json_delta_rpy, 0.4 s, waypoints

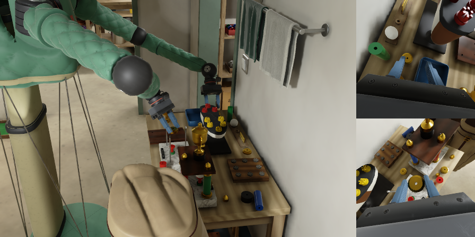R 585 -253 218, 50 -39 -77, -63 -78 -1, 43. L 821 198 97, 6 -61 -79, -98 -19 7, 53. Base. Camera 549 -1619 980, 4 88 -46, 100 -4 0

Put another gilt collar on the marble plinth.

{"right": {"position": {"x": -16.6, "y": -0.7, "z": -5.3}, "rotation": {"roll": -0.2, "pitch": 0.0, "yaw": -0.3}, "grip": 0.30}, "left": {"position": {"x": 22.5, "y": 2.2, "z": -47.5}, "rotation": {"roll": -1.7, "pitch": -4.6, "yaw": -4.9}}, "base": {"forward": -0.1, "left": 0.0, "turn_left": 0.0}}
